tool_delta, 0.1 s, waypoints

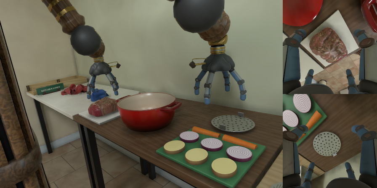R 314 268 846, 0 100 0, 70 0 72, 186, tips 0 -103 179, 103 0 179, 0 103 179, -103 0 179. L -261 272 1161, 0 100 0, 77 0 -64, 195, tips 0 110 179, 110 0 179, 0 -110 179, -110 0 179. Base. Camera 416, -3 26 96, 99 11 0

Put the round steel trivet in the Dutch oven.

R471514538500500500499t500500500i500500500m500500500r500500500 L500500500500501500500 B500500500
